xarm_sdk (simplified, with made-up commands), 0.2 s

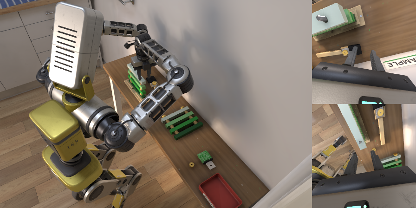R 412 13 190, 1 0 -100, 89 -45 1, 38. L 549 161 112, 0 0 -100, 72 69 0, 38. Base. Camera -201 -595 973, 50 43 -76, 67 -74 2
right.set_servo_cartesian([411.5, 12.7, 189.9, 179.7, -0.3, 63.4])
right.set_gripper_position(294)
left.set_servo_cartesian([548.8, 161.5, 112.4, -180.0, -0.3, 133.6])
left.set_gripper_position(293)
base.move(0.0, 0.0, 0.0)

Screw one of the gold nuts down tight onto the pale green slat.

right.set_servo_cartesian([392.7, -45.1, 188.9, 180.1, 0.0, 57.4])
left.set_servo_cartesian([557.9, 105.2, 100.4, -180.1, 0.1, 133.6])
base.move(-0.1, 0.0, 0.0)
